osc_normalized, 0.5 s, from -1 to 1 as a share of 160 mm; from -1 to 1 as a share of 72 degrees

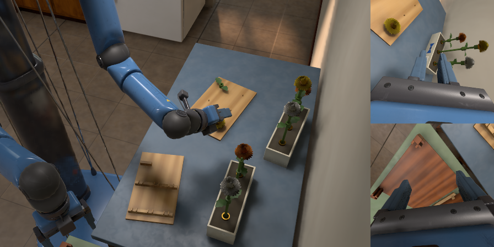R 441 -216 210, 7 0 -100, 20 98 1, 94. L 477 336 212, 7 87 -49, 61 35 71, 26. Base. Camera 905 -324 1048, -44 50 -75, 75 66 0

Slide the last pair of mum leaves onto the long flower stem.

[0.000, 0.000, 0.000, 0.000, 0.000, 0.000, -1.00, -0.249, 0.334, -0.120, -0.058, -0.298, 0.356, 0.38, 0.000, 0.000, 0.000]
